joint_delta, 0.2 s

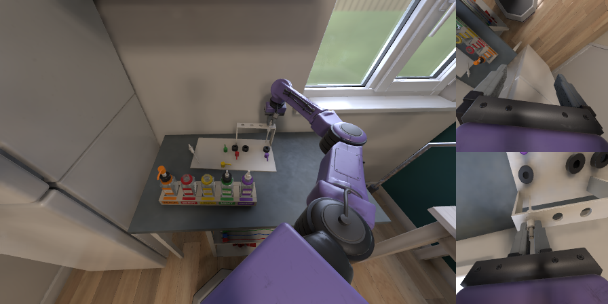R joints 89 75 95 60 -67 -99 56, 521 -661 164, 16 -13 -98, 65 76 0, 13. L joints 170 39 49 86 27 -151 99, 379 250 534, 0 0 -100, 0 100 0, 94. Torso joints 716. Base. Head -38 46. Camera 114 -49 653, 55 -43 -72, -61 -79 0

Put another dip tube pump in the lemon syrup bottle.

R518498504498506473510487 B500500500
